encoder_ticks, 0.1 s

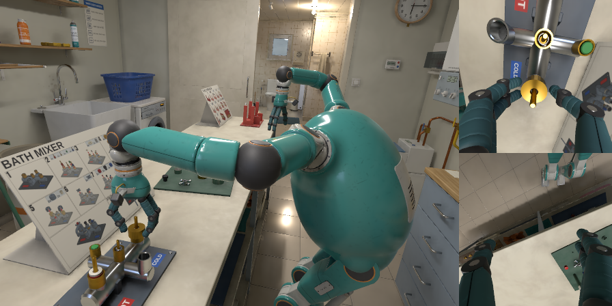R joints 138 93 -81 130 123 -96 -20, 345 -239 201, 0 -1 -100, 4 100 -1, 126, tips 0 -75 146, 12 74 147, -12 74 147. L joints 139 126 -115 91 -81 95 18, 336 618 92, -3 -2 -100, 89 45 -4, 44, tips 0 31 145, 12 -30 147, -12 -30 147. Torso joints 402. Base. Camera -169 1000 501, 51 -80 -33, -84 -55 5
3613,3106,1125,3530,3443,954,1822,126,0,-75,146,12,74,147,-12,74,147,3633,3480,742,3086,1122,3124,2256,44,0,31,145,12,-30,147,-12,-30,147,402,0,0,2048

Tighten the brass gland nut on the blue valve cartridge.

3615,3107,1127,3530,3444,953,1823,126,0,-75,146,12,74,147,-12,74,147,3620,3484,754,3084,1132,3117,2573,44,0,31,145,12,-29,147,-12,-29,147,402,0,0,2048
